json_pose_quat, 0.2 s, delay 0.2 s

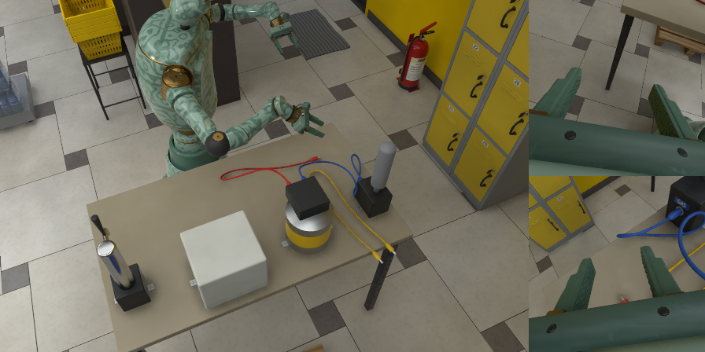R 639 -253 217, 82 4 -57, 5 -100 0, 53. L 471 318 171, 48 -66 -57, -81 -58 0, 78. Base. Camera 593 -1551 1564, -9 61 -79, 99 11 -3
{"right": {"position": [0.639, -0.253, 0.217], "rotation": [0.013, -0.884, -0.024, -0.466], "gripper": 0.053}, "left": {"position": [0.471, 0.318, 0.171], "rotation": [0.209, 0.789, -0.406, 0.412], "gripper": 0.078}, "base": [0.000, 0.000, 0.000]}

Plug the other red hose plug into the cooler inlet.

{"right": {"position": [0.606, -0.253, 0.132], "rotation": [0.080, -0.871, -0.153, -0.459], "gripper": 0.071}}
